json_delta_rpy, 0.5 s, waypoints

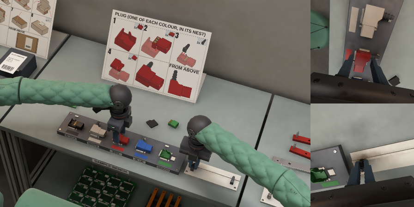R 693 -198 23, 0 0 -100, 0 -100 0, 11. L 696 100 49, 0 0 -100, 100 -2 0, 44. Base. Camera -426 -402 1532, 65 21 -73, 36 -93 5

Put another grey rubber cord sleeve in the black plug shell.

{"right": {"position": {"x": 0.3, "y": 0.9, "z": 13.7}, "grip": 0.00}, "left": {"position": {"x": -15.9, "y": 6.1, "z": 80.2}, "rotation": {"roll": 0.0, "pitch": 0.1, "yaw": -17.1}}, "base": {"forward": -0.1, "left": 0.0, "turn_left": 0.0}}
